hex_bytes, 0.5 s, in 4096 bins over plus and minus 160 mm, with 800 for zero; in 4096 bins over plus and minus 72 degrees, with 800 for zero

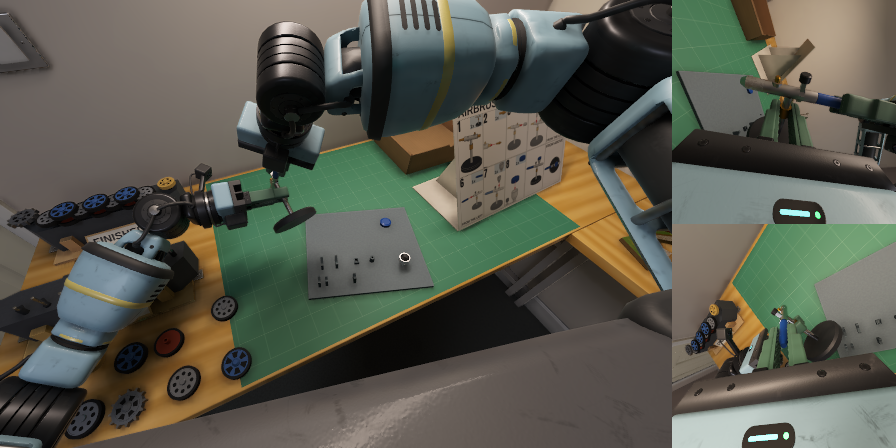R -106 286 368, -29 86 41, 94 34 -6, 11. L -110 360 374, 91 12 39, 29 -87 -41, 13. Base. Head -11 50. Camera 1344, 0 77 64, 100 0 0

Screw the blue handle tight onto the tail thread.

80180380C805806E8CEA1800800800800800800FF2800800800800800
